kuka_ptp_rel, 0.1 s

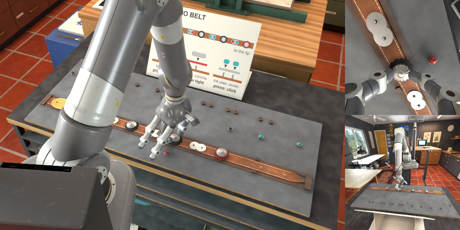R joints 37 31 11 128 -22 25 -154, 423 -187 47, 0 0 -100, -70 71 0, 25, tips 0 -28 175, 30 121 160, 0 21 177, -30 121 160. Torso joints 829. Base. Camera -344 -231 958, 69 5 -73, 7 -100 1

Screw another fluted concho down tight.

PTP_REL {A1 -1.09, A2 -0.08, A3 -1.12, A4 -0.07, A5 1.62, A6 -0.08, A7 3.91}
GRIP(7.2)
SET_index({index_x 0.0, index_y -2.9, index_z 2.1})
SET_middle({middle_x 0.0, middle_y -1.6, middle_z 0.3})
SET_ring({ring_x 0.0, ring_y -2.9, ring_z 2.1})
